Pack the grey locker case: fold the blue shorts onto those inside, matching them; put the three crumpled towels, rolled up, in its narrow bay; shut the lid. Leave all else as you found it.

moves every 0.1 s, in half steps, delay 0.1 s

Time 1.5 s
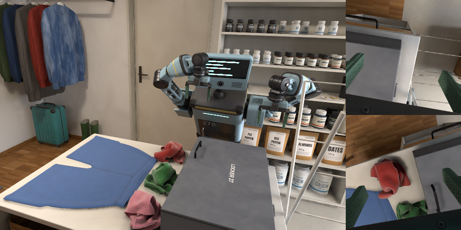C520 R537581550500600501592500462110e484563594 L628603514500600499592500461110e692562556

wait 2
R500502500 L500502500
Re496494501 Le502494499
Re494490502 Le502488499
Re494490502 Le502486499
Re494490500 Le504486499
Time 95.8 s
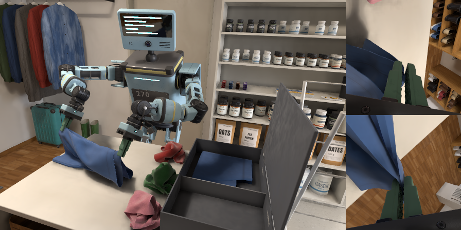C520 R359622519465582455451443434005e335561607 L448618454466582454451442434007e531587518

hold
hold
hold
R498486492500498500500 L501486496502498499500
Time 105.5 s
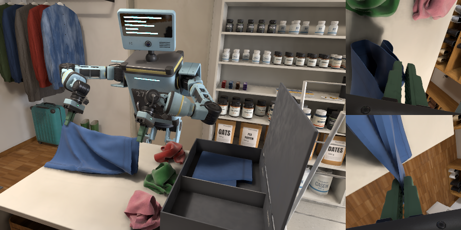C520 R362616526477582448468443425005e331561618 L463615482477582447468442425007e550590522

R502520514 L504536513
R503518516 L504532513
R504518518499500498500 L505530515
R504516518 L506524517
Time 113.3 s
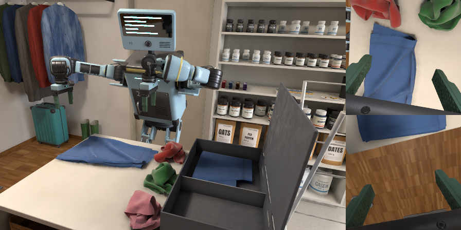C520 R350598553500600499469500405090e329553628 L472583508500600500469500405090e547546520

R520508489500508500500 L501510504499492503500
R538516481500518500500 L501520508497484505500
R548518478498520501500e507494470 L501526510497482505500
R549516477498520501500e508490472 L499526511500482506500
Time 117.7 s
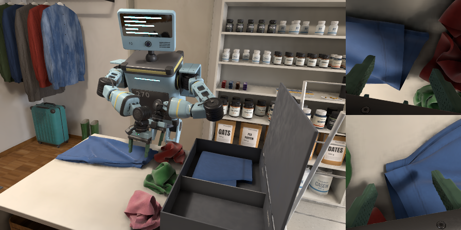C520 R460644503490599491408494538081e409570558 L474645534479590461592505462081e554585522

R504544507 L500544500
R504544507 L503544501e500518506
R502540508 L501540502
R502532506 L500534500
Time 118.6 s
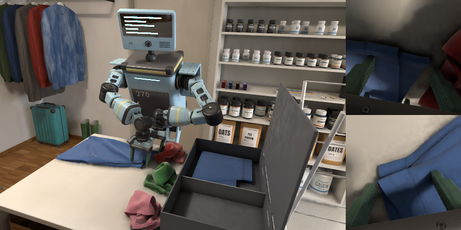C520 R461657505490599491408494538081e411578559 L473658535479590461592505462081e554592524

R499504498 L499504498
R500506500 L499506498
R498506501498500501500 L499506498
R497506499 L499506498
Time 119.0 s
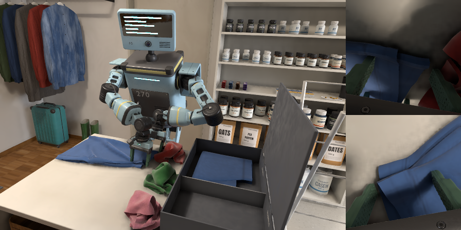C520 R461658505490599491408495538081e411579559 L473659534479590461592505462081e554593524

R499506498 L499506498
R498506501500500500488 L497504499500500500488
R492504502 L492504501
R489502504500500500480 L490504503499500498483
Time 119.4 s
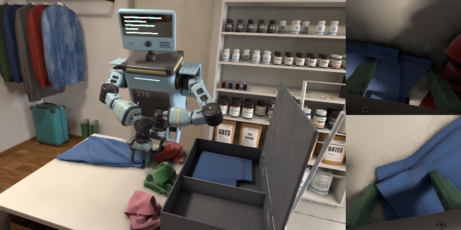C520 R461659505490599490408495538070e411580559 L473659534478590461592506462069e554593524

R489502504 L489504504
R489504504500500500490 L490504503499500498490
R487504504 L489504504500500500490
R489506504499500498490 L490506501499500498490
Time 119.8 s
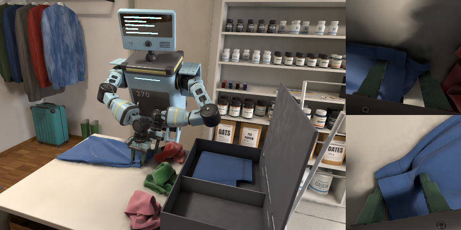C520 R458659506490599490408494538047e408579559 L470659535478590461592506462047e551594524

R487506504500500500490 L489506504501500497490
R489506504502500499490 L490506503501500497490
R486506502502500499490 L489506504500500500490
R489506504499500498490 L490506503499500498490
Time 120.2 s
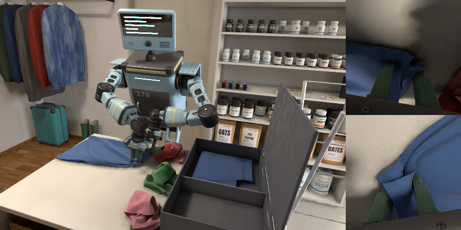C520 R456659507490599491408494538027e406579559 L468659536478590461592506462026e548595523

R487506504500500500490 L487506504501500497490
R487508504500500500491 L489508504501500497491
R486508502500500500491 L489506506500500500492
R488506502500500500494 L489506506500500500494
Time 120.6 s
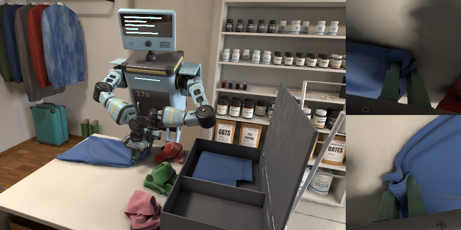C520 R454659508490599491408495538010e403578560 L466659537479589461592505462010e545596523

R490506501500500500495 L491508505502500499495
R493508498
hold
hold
R491488497 L496490501501502497500
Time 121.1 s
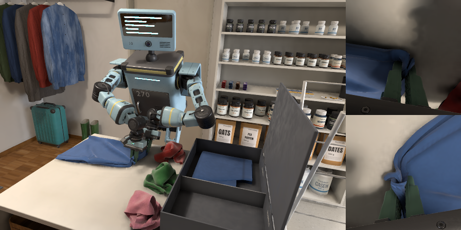C520 R453659509491599491408495538008e401578560 L465659537479589460593505462007e544597523

R489470497499502498500 L494474502501504497500
R488458496497504497500 L492462501501504497500
R489454499497502497500 L492456501501504496500
R489450497499502496500 L491454499501504496500e481470487
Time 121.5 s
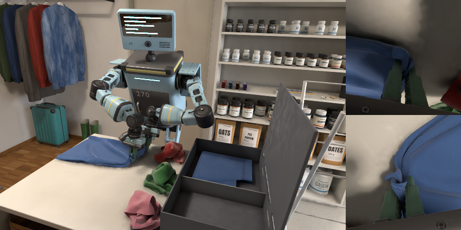C520 R451653508492599490408496540007e398574560 L464654537480590461592504461007e543594522

R487450498499504496500 L491454499499504496500e479466488
R484448497498506494500 L491452497498504494500
R484446497496506495500 L489448497498506494500
R480446498496508495500 L486448496498508492500
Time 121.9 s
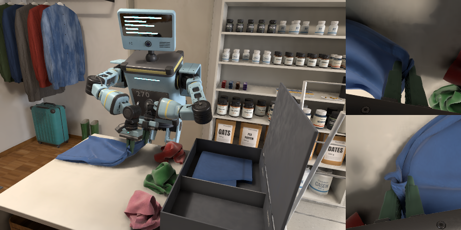C520 R449642508495599489409500542007e392568560 L462643537481590461591500458007e539588519

R480444498498508492500 L485448494498510492500
R478446497498508492500 L484448495498510494500
R476448497496510493500 L484448495496508495500
R476450497496510495500 L485450492496508493500e477460493
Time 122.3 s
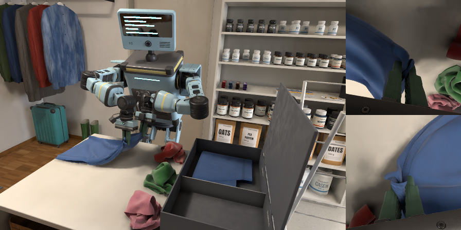C520 R444630508499599486412505547007e384562563 L459631535483590460587495452007e534581517

R476452497498508494500 L485454492498508492500e477460495
R476456497498506494500 L483456493498508494500e480466496
R476460497496506495500 L483460493499508496500e482470497
R476460497496508495500 L485460492498506494500
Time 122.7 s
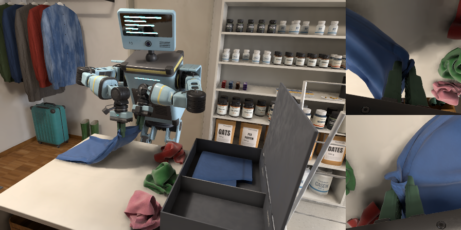C520 R439620507502599484415510552007e378556566 L455621534484590459584490447007e529573516

R478464497498508494500 L487464494498506494500
R487478498 L492478496
R496494499
L500500500500500500500
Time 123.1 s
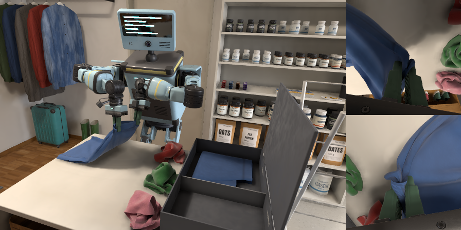C520 R434613507504598482418514556007e373553568 L452614532486590458581487444007e526568515

hold
hold
hold
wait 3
R490482501497504499500 L494484502499504498500e492472501
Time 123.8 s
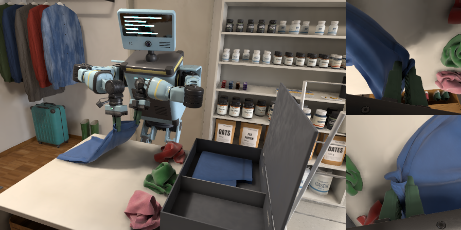C520 R434613507504598482418514556007e373553568 L452614532485589458582487444007e526568515

R480466504496506495500 L486466502496506495500e480446502
R475458506494508496500 L482458502496508493500e478448503
R473458507494508496500 L482460502496508493500e482460502
R474458504496510495500 L483460499498508494500e481454506
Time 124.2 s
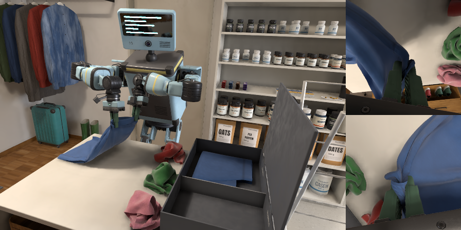C520 R431607508506598480421517558007e370550571 L449608533486589456579483441007e523559516

R474456504496510493500 L481456500498508494500e482442510
R474456504496510493500 L481454500496510493500e482450510
R472454505496510493500 L479454501496510493500e478460511
R470452504494508496500 L479454499496510493500e480466511
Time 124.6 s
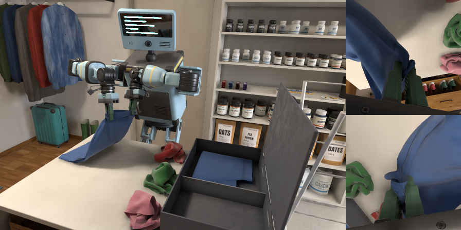C520 R425598509509597476426522563007e363547575 L445599532487588455574478436007e519549518

R470448504494510494500 L479448499496510493500e480450517
R470450506496512493500 L479450499496510493500e483440520
R468448504496510493500 L478448497496510493500
R467444502494510494500 L478444497495510491500
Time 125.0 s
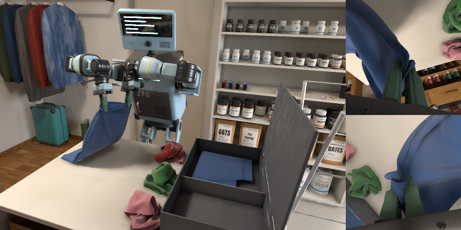C520 R419587510511595472432528568007e358543581 L440588532488587452568472432007e515538521

R465448503494512494500 L475446495495510491500
R465442503494512494500 L473442496495512491500e484458522
R465442503493512492500 L475442495495512491500e487446530
R465440503494512494500 L475442495494510494500e487448532
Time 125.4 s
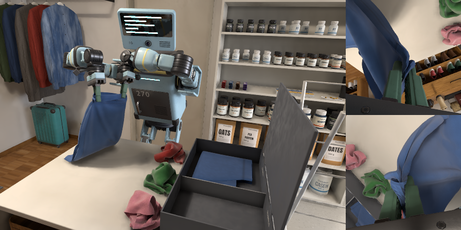C520 R411575511513593466439534572007e354540587 L435576531490586450560465428007e511530525

R465438503492512494500e486478528 L475442495494510494500
R466444500492512494500e489478525 L477444493494512494500
R466442499492512494500 L474440492494512494500
R466444499492512496500 L474444492494510494500
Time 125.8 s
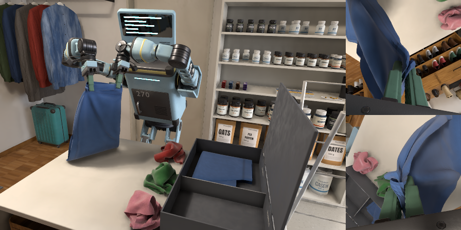C520 R404562511515591460447541574007e350535592 L429563529489584446552459425007e507521531

R466444499492512496500 L476446491494510494500
R466446499492512496500 L478448490494510494500
R468448498492510496500 L478448490494508494500
R468448498492510496500 L478450490494508494500
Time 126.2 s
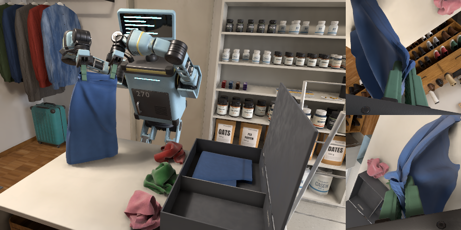C520 R397550511514588454455547576007e349532596 L423551527489582444544453423007e503517536

R470450497492510496500 L478450490494508494500
R472452497492510496500 L480452490494508496500
R472454497494510496500 L482454489494508496500
R472454499495510497500 L482456489494508496500e483482526
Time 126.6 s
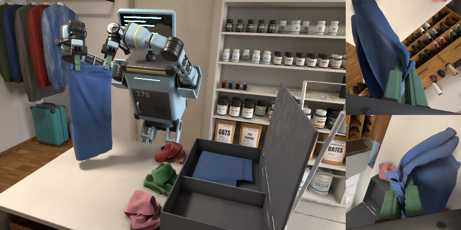C520 R391540511514585449462552576007e349529599 L418540525488580441538448423007e498514541

R472456499493510498500 L482456489494508496500
R473456496492510496500 L482456489494508494500
R475460495494508496500 L484460490494506496500
R484476497497506499500 L492476494497504497500
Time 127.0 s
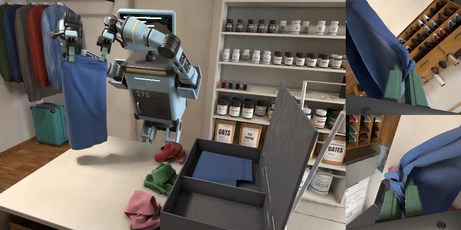C520 R385530511513582445469556576007e350527600 L413531522487578438531444423007e494511546

R493492498 L499492496
hold
hold
hold
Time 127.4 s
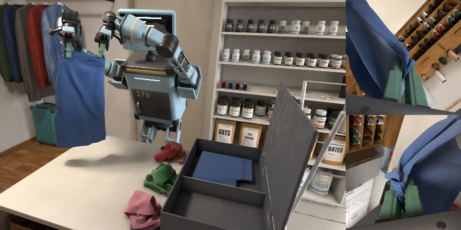C520 R384527510512582444471557577007e350526600 L412528522486577438529443423007e492511548

B500502505
B501507514
B502512524
B503517534
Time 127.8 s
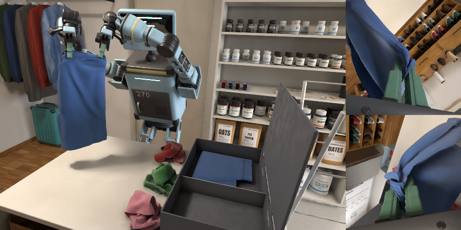C520 R386527509513582444470557576007e352526598 L414528521487577437530443424007e495511548

B504521543
B504524550
B504528557
B504531564
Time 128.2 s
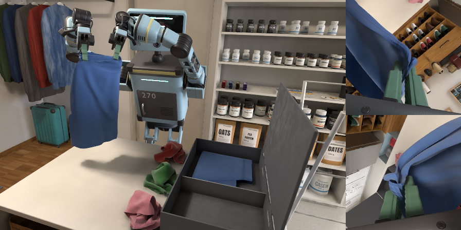C520 R411527494520582446460557572007e365526578 L437528509495577436539443428007e513511547

B504533569
B504535573
B504537575
B505538577
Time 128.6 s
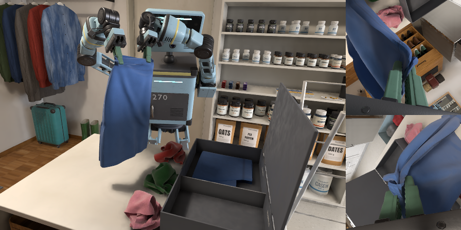C520 R454527478531582451446557562007e392526551 L477528498508577437553443437007e543511551

B505537577
B504535574
B504535572
B504533568
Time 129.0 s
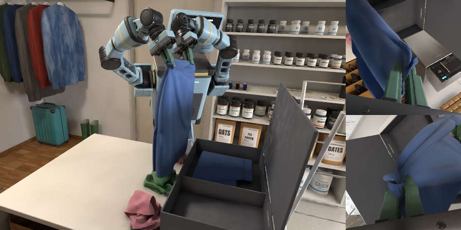C520 R506527470541582460433557548007e428526527 L524528495523577440566443452007e576511562

B504530562
B504527557
B504523549
B503519540
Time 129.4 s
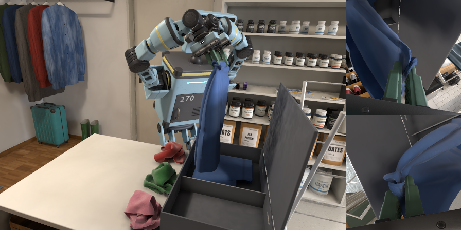C520 R550527474548582469425557534007e462526514 L562528502534577446574443465006e600511577

B502515531
B502511522
B501506512
hold
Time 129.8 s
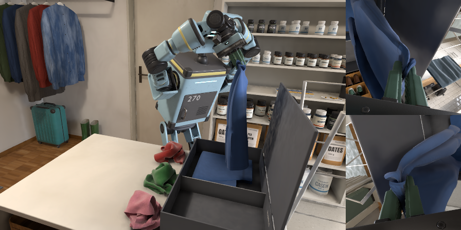C520 R571527479551582474422557526007e480526510 L580528508539577450578443473006e611511587

hold
hold
hold
hold
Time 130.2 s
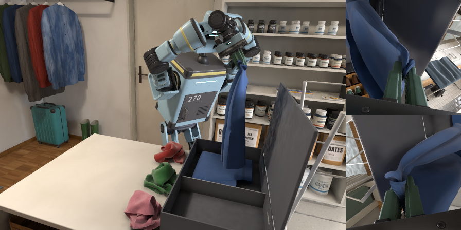C520 R572527479552582474422557526007e481526510 L580528508540577450577443473006e611511587

hold
hold
hold
R500500500500500500500 L500500500500500500500
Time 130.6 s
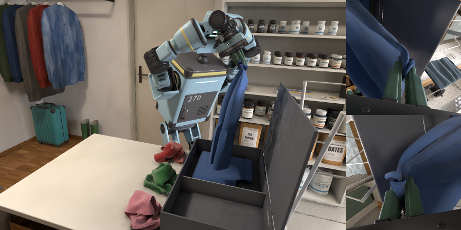C520 R572527479551582474422557526007e481526510 L581528509540577450578443473006e611511588

hold
hold
hold
hold
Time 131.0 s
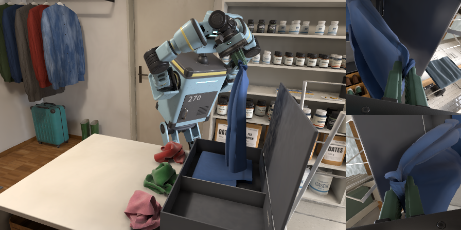C520 R572527479551582474422557526007e481526510 L581528508539577450577443473006e611511587

hold
hold
hold
hold
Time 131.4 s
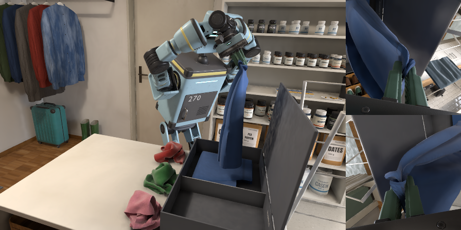C520 R572527479551582474422557526007e481526510 L581528508539577450577443473006e611511587

hold
hold
hold
hold
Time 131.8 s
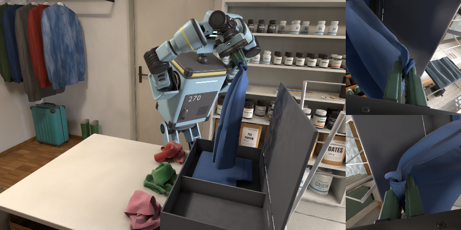C520 R572527479551582474422557526007e481526510 L581528508539577450578443473006e611511587

hold
hold
hold
hold
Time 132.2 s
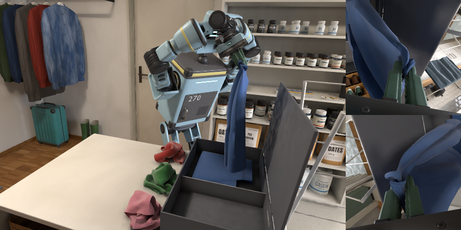C520 R572527479551582474422557526007e481526510 L581528508539577450578443473006e611511587

hold
hold
hold
hold
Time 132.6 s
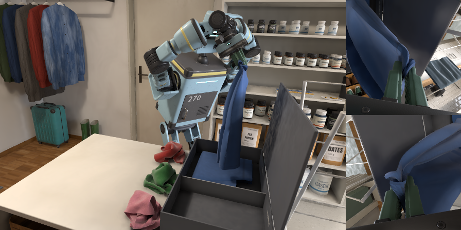C520 R572527479551582474422557526007e481526510 L581528508539577450578443473006e611511587

hold
hold
hold
hold
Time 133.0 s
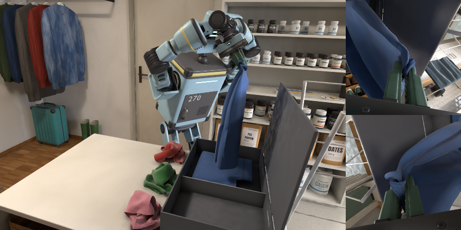C520 R572527479551582474422557526007e481526510 L581528508539577450578443473006e611511587

hold
hold
hold
hold
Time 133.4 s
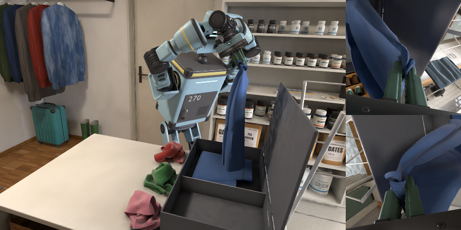C520 R572527479551582474422557526007e481526510 L581528508539577450578443473006e611511587

hold
hold
hold
hold
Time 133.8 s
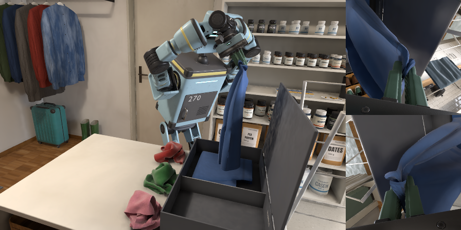C520 R572527479551582474422557526007e481526510 L581528508539577450578443473006e611511587

hold
hold
hold
hold
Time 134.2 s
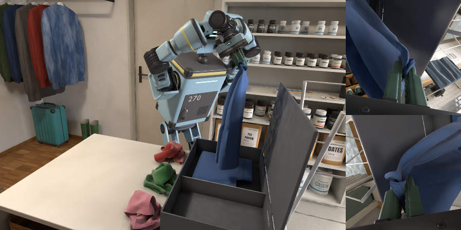C520 R572527479551582474422557526007e481526510 L581528508539577450578443473006e611511587

hold
hold
hold
hold
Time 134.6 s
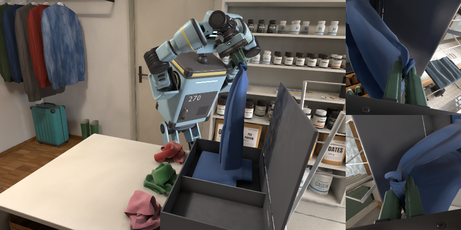C520 R572527479551582474422557526007e481526510 L581528508539577450578443473006e611511587

hold
hold
hold
hold
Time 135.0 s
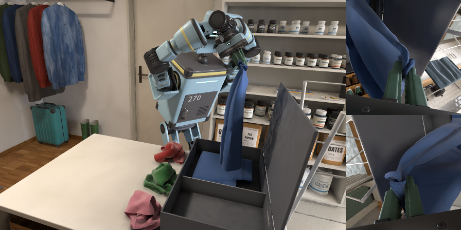C520 R572527479551582474422557526007e481526510 L581528508539577450578443473006e611511587

hold
hold
hold
hold
